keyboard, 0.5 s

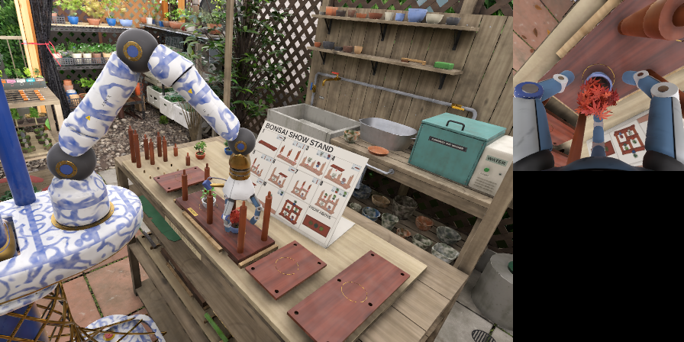R -15 556 752, 0 100 -1, 46 1 89, 80, tips 0 -48 146, 41 24 146, -41 24 147. Base. Camera 640, 4 46 89, 100 -8 0

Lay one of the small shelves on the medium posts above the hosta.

> a44 r95 w34 e4 z37 thumb 0 -18 0 index 16 9 0 middle -16 10 0
